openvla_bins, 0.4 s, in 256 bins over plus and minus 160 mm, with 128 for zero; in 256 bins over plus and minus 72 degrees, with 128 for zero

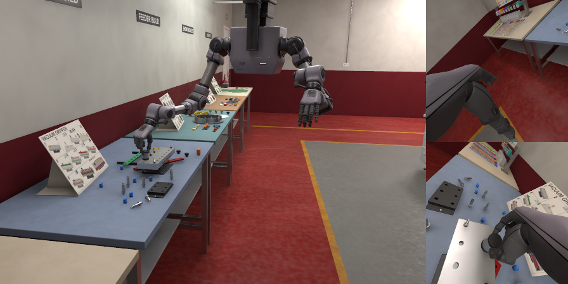R -348 50 1822, 0 97 25, -56 20 -80, 14, tips 13 26 124, 22 67 125, 5 43 71, -11 40 63, -27 38 57. L 394 -88 1524, -1 97 24, 41 -22 89, 96, tips 15 12 123, 26 -105 124, 5 -106 125, -16 -106 122, -40 -102 103. Base. Camera 615, 1 -97 -24

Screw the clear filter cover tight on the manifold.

129 128 129 127 209 148 0 128 130 128 127 127 128 128 128 125 128 128 126 128 128 126 128 128 128 128 128 128 255 128 128 128 128 128 128 128 128 128 128 128 128 128 128 128 128 128 128
